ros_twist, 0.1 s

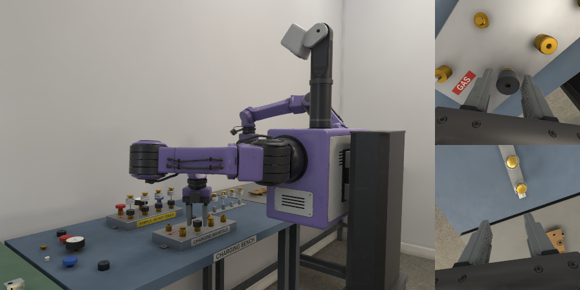R 577 -385 238, 0 0 -100, 98 -18 0, 50. L 435 119 65, 0 0 -100, -84 -54 0, 44. Base. Camera -340 908 405, 65 -75 -6, -76 -65 0

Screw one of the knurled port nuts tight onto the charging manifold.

right_twist: {linear: {x: 0.000, y: 0.000, z: 0.000}, angular: {x: 0.00, y: 0.00, z: 0.00}}
right_gripper: {position: 0.050}
left_twist: {linear: {x: 0.004, y: -0.001, z: 0.002}, angular: {x: 0.00, y: 0.00, z: 1.97}}
left_gripper: {position: 0.044}
cmd_vel: {linear: {x: 0.000, y: 0.000}, angular: {z: 0.00}}
